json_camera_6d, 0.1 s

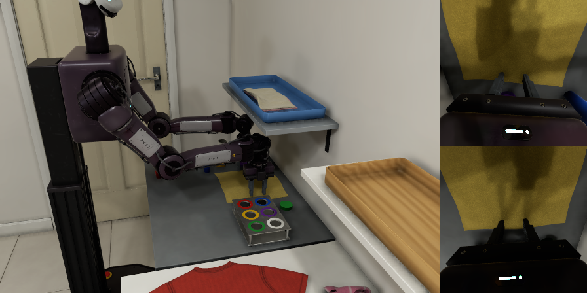R 147 178 1448, 1 91 42, 98 -9 18, 40. L 105 94 1631, 1 91 42, -98 9 -18, 40. Base. Camera 797, -1 -91 -42
{"right": {"position": [0.147, 0.178, 1.448], "rotation": [-0.203, -0.410, 0.889, 0.979, -0.094, 0.181], "gripper": 0.040}, "left": {"position": [0.105, 0.094, 1.631], "rotation": [0.198, 0.408, -0.891, -0.980, 0.093, -0.175], "gripper": 0.040}, "base": [0.000, 0.000, 0.000]}

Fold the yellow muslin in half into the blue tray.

{"right": {"position": [0.148, 0.180, 1.448], "rotation": [-0.203, -0.410, 0.889, 0.979, -0.094, 0.181], "gripper": 0.040}, "left": {"position": [0.105, 0.094, 1.632], "rotation": [0.198, 0.409, -0.891, -0.980, 0.093, -0.176], "gripper": 0.040}, "base": [0.000, 0.000, 0.000]}
